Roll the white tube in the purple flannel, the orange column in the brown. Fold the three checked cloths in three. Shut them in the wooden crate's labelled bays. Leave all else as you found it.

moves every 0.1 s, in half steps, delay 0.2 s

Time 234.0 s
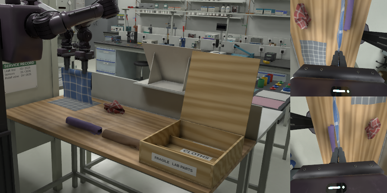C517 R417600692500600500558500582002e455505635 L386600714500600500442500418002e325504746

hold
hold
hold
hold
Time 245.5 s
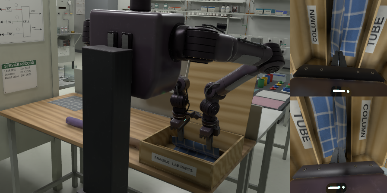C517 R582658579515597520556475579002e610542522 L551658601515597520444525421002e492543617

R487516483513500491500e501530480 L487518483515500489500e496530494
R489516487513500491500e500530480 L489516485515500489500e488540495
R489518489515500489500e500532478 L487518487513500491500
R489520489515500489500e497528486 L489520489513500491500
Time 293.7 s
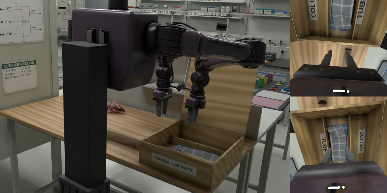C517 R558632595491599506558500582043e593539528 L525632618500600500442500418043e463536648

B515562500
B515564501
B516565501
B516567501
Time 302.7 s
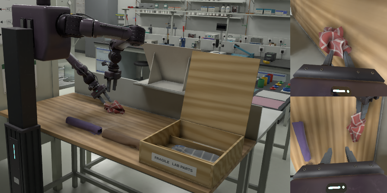C517 R453632721491599506557500582043e489539654 L445667765564574482428567519033e346560771

hold
L498498500500500498492
hold
L496498500502500500495
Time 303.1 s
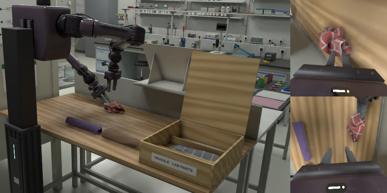C517 R453632721491599506557500582043e489539654 L445667765564574482428567519013e346560771

L496498498
L498498498500500500497
hold
hold
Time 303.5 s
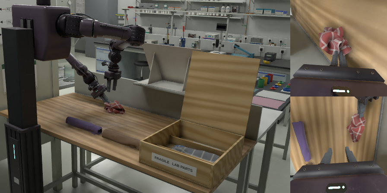C517 R453632721491599506557500582043e489539654 L445667765565574482428567520002e346560771

hold
R498498498502500502500 L496494500500500502500
R500498498504500504500 L494486500502498504500
R500500498506500506500 L492474499503496508500
R500500500507500511500 L490464499503496512500
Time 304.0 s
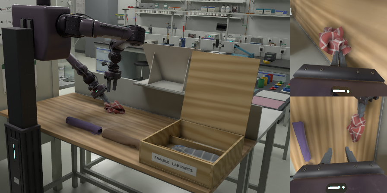C517 R453632721490599507557500582043e489539653 L445667765564575482428567519002e346560771

R502498500509502515500 L488452501503494514500
R506498500513502517500 L486448499503492516500
R506500498513500517500 L486446499503492518500
R504502500513500517500 L486446499503492518500
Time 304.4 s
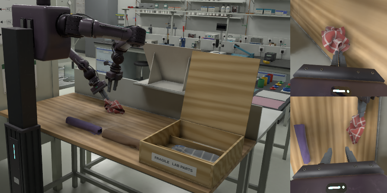C517 R454632721483598512557500582043e490539648 L443659765558580486422560518002e345553774

R502500502513502517500 L484446501499486518500e512458507
R502500502511502517500 L482448501495478518500e504458506
R500500504513500517500 L482446499493476518500
R498500502513500517500 L480448499493476518500
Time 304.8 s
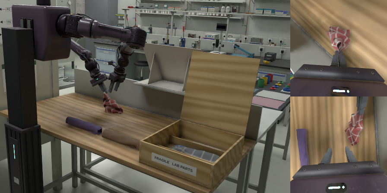C517 R455632722470593521558500582043e490541639 L440648765548587492414549512002e345543777

R500500502513500517500 L480448499493476516500
R500500502513500517500 L480448497493476516500
R500500504511500517500 L480448497491476517500
R500500504511500517500 L482448497491476517500
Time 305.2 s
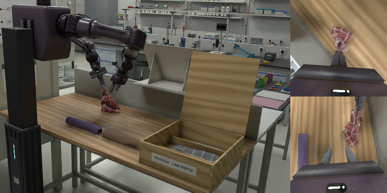C517 R456633723458586530558500582043e490542633 L436636765538592495408538493002e344535778

R502500506513500517500 L482448497493476518500
R502500504513500517500 L480446497493476516500
R500500504513500517500 L480446497493476516500e514468495
R498500504513500517500 L478446496493476516500
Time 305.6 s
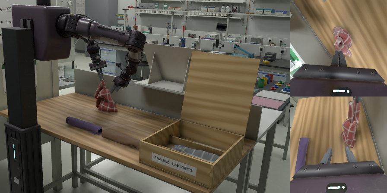C517 R457633724447577537558500582043e489544630 L433625765527596496407525473002e345530778

R498500506513500517500 L478440496495474514500
R499500508513500517500 L476434494497474512500
R499500510513502517500 L476430496499474512500e507458492
R499500508513502517500 L476428494499474510500e505442488
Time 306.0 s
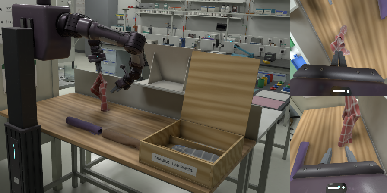C517 R457634725438565544557500582043e488546629 L429612764517598495412513455002e346523778

R497502508513500517500 L476426494501472510500e505430482
R497500508513500519500 L477428492501472510500e506426478
R499500508513500519500 L477430492499474510500e506428474
R499502510513500517500 L476430494499474510500e504430470
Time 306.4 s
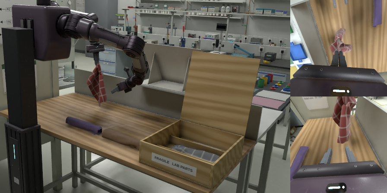C517 R458634727430552550558500582043e488550630 L424597763510599498422507437002e345510776

R497500510511500515500 L478436496499476510500e502440470
R497498508509500513500 L480446497499480508500e504450472
R498500504507500509500 L486462497500486506500e504464478
R498500502506502506500 L490476497500492502500e505478484
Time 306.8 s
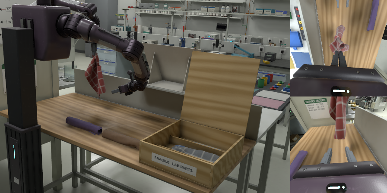C517 R458634729424537554558500582043e486555633 L420582762503600500436502423002e345495770

L492490497500496502500
R498498500500500500500 L494496498500498500500
hold
hold
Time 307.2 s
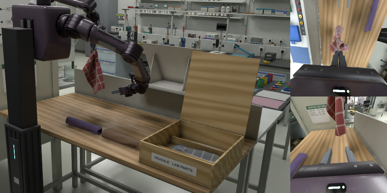C517 R458635730423531555558500581043e485558634 L418576761500600500442500419002e344489766

R496498500
hold
L496500500
hold
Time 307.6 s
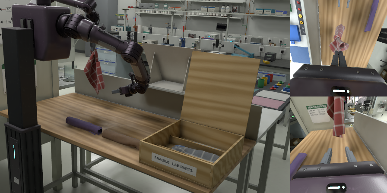C517 R458635730422531555558500582043e485558634 L418576761500600500442500418002e344489766

hold
hold
hold
hold
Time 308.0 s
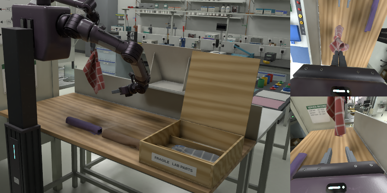C517 R458635730422531555558500582043e485558634 L418576762500600500442500418002e344489766

hold
hold
hold
hold
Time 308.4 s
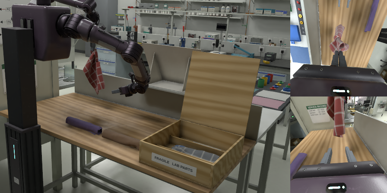C517 R458635730422531555558500582043e485558634 L418576762500600500442500418002e344489766

hold
hold
hold
hold
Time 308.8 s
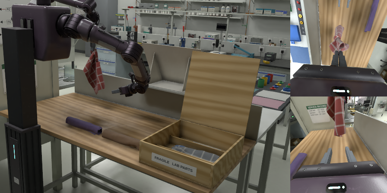C517 R458635730422531555558500582043e485558634 L418576762500600500442500418002e344489766

hold
hold
hold
hold
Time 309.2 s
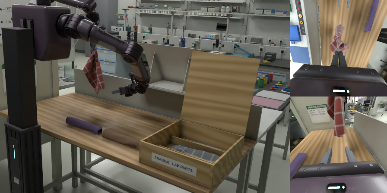C517 R458635730422531555558500582043e485558634 L418576762500600500442500418002e344489766

hold
hold
hold
hold
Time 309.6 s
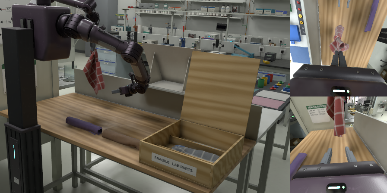C517 R458635730422531555558500582043e485558634 L418576762500600500442500418002e344489766

hold
hold
hold
hold
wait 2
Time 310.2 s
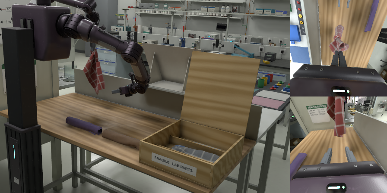C517 R458635730422531555558500582043e485558634 L418576762500600500442500418002e344489766

hold
R496494502 L496498500500504500500
R494492504 L496498500500508500500e507490492
R492488505 L496498498500514500500e507488490
R491482509502500502500 L496498498500522500500
R489478511 L496500500500528500500
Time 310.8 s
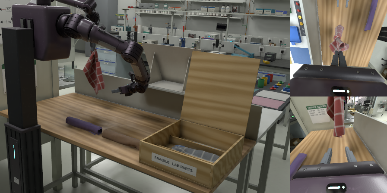C517 R458634730422531555558500582043e486557634 L418576762500600500439500421002e344488766

R487476515502500502500 L496500500500532500500
R487474515502500502500 L496498500500534498500
R487472515502500502497 L496498500500534498500
R487474515502500502497 L494498500500534500500
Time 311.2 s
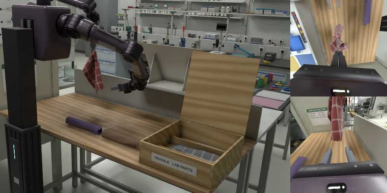C517 R456629733422529556558500582043e486557634 L418576761500600500423500437002e345487765

R487474515502500502500 L496500498500534500500
R487474515502500502500 L498500498500534500500e507490490
R487474513502500502500 L496498500500534500500
R487474513502500502500 L496498500500534500500
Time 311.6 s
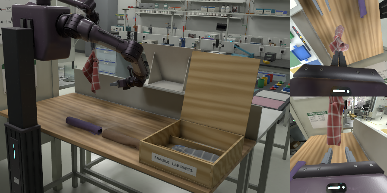C517 R454624737422527556558500582040e486556634 L418576761500600500409500459002e344486764

R487474515502500502500 L496500498500534500500
R485474515502500504500 L496498500500534498500
R485474515 L496498500500534498500
R487474515502500502500 L496498500500534500500
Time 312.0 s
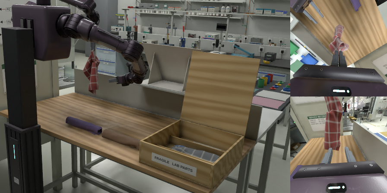C517 R452618740421524556558500582040e486556634 L418576761500600500401500484002e345484762

R487472515502500502497 L496498498500534500500
R487474513502500502500 L496500498500534500500
R489474515502500502500 L496500500500534500500
R487474515502500502500e503494512 L496498500500534500500e505490488
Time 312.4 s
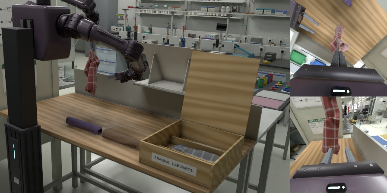C517 R449613744420522556558500582040e486556635 L418576761500600500401500511002e345482761

R487474515502500502500 L496498500500534498500
R487474513502500502500 L496498500500534498500
R487474513502500502500 L496498500500532500500
R489476513 L496498498500528500500
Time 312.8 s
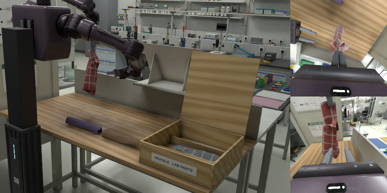C517 R447607747420520557558500582037e487555636 L418576762500600500407500537002e345480759

R489480511502500502500 L496500498500524500500
R491486507 L496500500500518500500
R494492504 L496498500500512500500
R496494502
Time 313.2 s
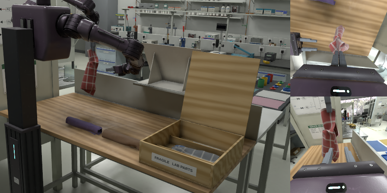C517 R445603750420518557558500582037e487555637 L418576761500600500416500555002e345479758

hold
hold
hold
hold
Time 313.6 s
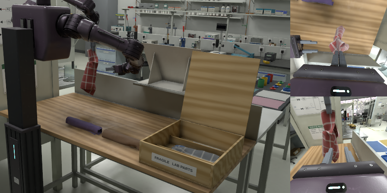C517 R445602750420518557558500582037e487555637 L418576762500600500418500558002e345479758

hold
hold
hold
hold
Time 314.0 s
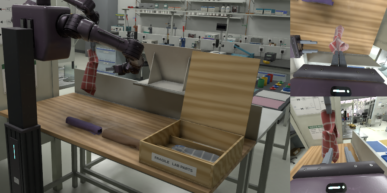C517 R445602750420518557558500582037e487555637 L418576762500600500418500558002e345479758

hold
hold
hold
hold
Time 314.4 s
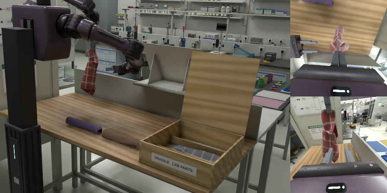C517 R445602750420518557558500582037e487555637 L418576762500600500418500558002e345479758

hold
R492498501500500500497
R488496505
R483496511
R477496516
R470494520
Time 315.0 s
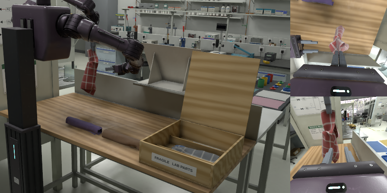C517 R444602751420518557558500582037e487555638 L418576761500600500418500558002e345479758

R466494524500500500493
R462494525
R464494525500500500497
R464492525
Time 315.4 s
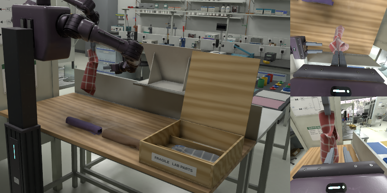C517 R439601756419517557558500582027e486557641 L418576762500600500418500558002e345479758

R466494526
R468494522
R475494516
R481496511
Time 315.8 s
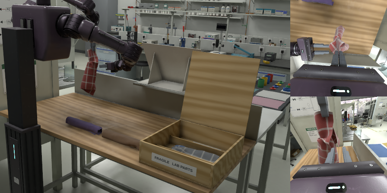C517 R431600762419517556557501582024e485559647 L418576762500600500418500558002e345479758

R487498507500500498497
R494498502
hold
hold
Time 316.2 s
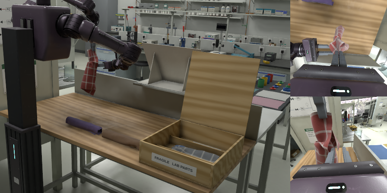C517 R428600765419518557557500582024e484560649 L418576762500600500418500558002e345479758

hold
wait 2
R494498500
R492500501
R488500505
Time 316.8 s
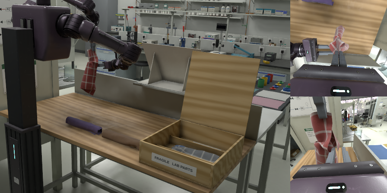C517 R428599765419518557557500582021e484560649 L418576762500600500418500558002e345479758

R485502509
R481502511
R477502510
R477502512
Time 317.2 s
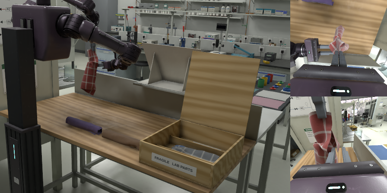C517 R426600766419518556557500582021e483561651 L418576762500600500418500558002e345479758

R479502512
R481502511
R483502509
R489502507
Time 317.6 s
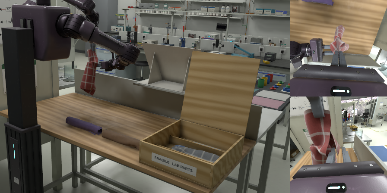C517 R422601769419518556557500582021e482562654 L418576762500600500418500558002e345479758

R494500504
hold
R496498498
R496498498500502500492
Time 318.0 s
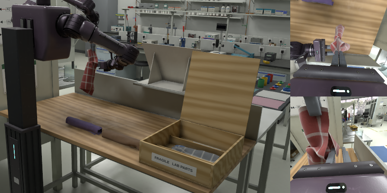C517 R419601771420518557557500582021e481563656 L418576762500600500418500558002e345479758

hold
hold
hold
hold
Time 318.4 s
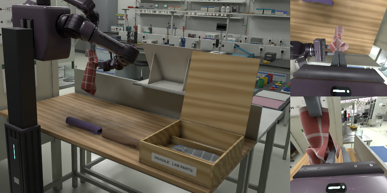C517 R419601771420518557558500581021e481564656 L418576762500600500418500558002e345479758

R498500500500500500494
hold
R498498498502498500497
hold
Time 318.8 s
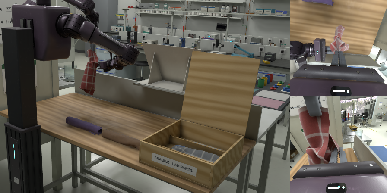C517 R419601771420518557558500581005e481564656 L418576762500600500418500558002e345479758

R496498498500500500500
hold
R498498498500500500497
hold
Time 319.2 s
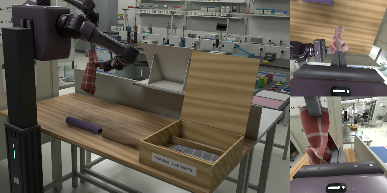C517 R419601771420517557558500582002e481564656 L418576762500600500418500558002e345479758

hold
hold
hold
hold
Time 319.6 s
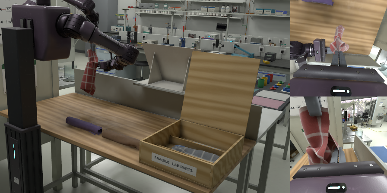C517 R419601771420517557558500582002e481564656 L418576762500600500418500558002e345479758

hold
hold
hold
hold
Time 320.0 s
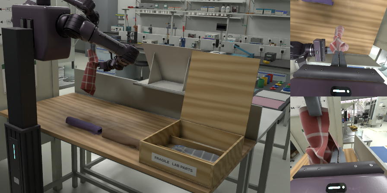C517 R419601771420517557558500582002e481564656 L418576762500600500418500558002e345479758

hold
B500499500
B497492500
B493481501
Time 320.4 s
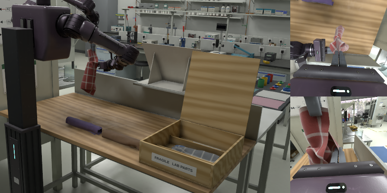C517 R419601771420517557558500582002e481564656 L418576762500600500418500558002e345479758

B489469502
L507496484 B486459502
B484452502
R505498492 B483449503
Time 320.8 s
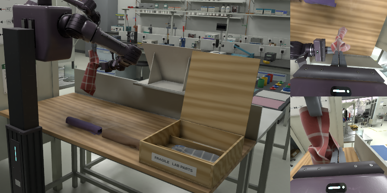C517 R424601764419518556557500582002e485564649 L422576755500600499418501557002e349479751

B483449503
B484453503
B486460502
B489469502
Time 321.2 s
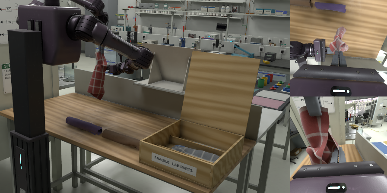C517 R438601743419517556557500582002e499564631 L437576733500600500418500557002e362479732

B493480501
hold
hold
hold
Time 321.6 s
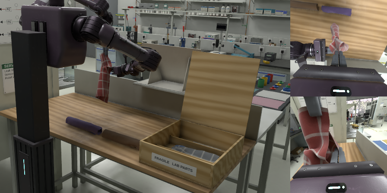C517 R445601733419517556556500583002e507564620 L443576723500600500417500556002e370479720

hold
hold
hold
hold
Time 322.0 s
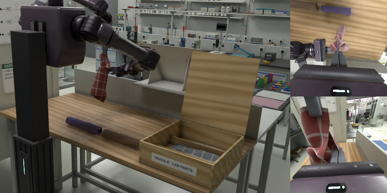C517 R443601735419518555556500583002e507564620 L442576726500600499417501556002e370479720

hold
hold
hold
hold
